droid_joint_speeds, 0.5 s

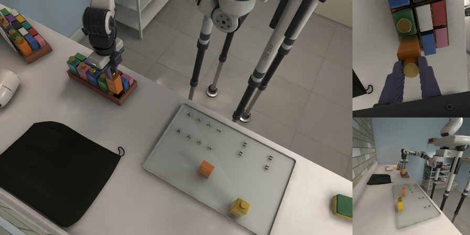R joints 79 102 -79 112 -75 96 -67, 653 -161 161, -1 0 -100, -98 -20 1, 21. Torso joints 632. Base. Camera 940 339 901, -37 -28 -89, -67 74 5

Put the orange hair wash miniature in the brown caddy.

[0.01, -0.07, -0.11, 0.05, -0.11, -0.08, 0.02, 1.00, 0.000, 0.000, 0.000, 0.000]
